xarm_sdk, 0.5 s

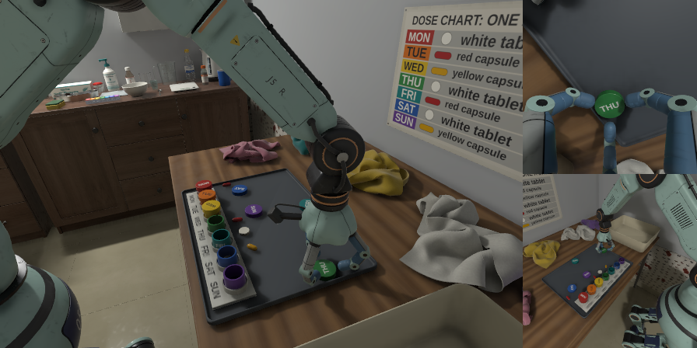R 457 -237 797, 0 0 -100, 96 27 0, 47, tips 0 -31 132, 28 15 132, -27 15 132. Camera 157 -511 1220, 47 74 -48, 83 -56 -6
arm.set_servo_cartesian([457.4, -236.8, 796.7, 180.0, -0.1, 105.4])
arm.set_gripper_position(279)
arm.move_thumb(0.0, -31.3, 132.3)
arm.move_index(27.6, 15.4, 132.4)
arm.move_middle(-27.0, 15.4, 132.3)

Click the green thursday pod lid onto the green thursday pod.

arm.set_servo_cartesian([457.3, -236.7, 791.6, 180.0, -0.1, 105.4])
arm.set_gripper_position(245)
arm.move_thumb(0.0, -27.3, 132.3)
arm.move_index(23.6, 13.4, 132.4)
arm.move_middle(-23.0, 13.5, 132.3)
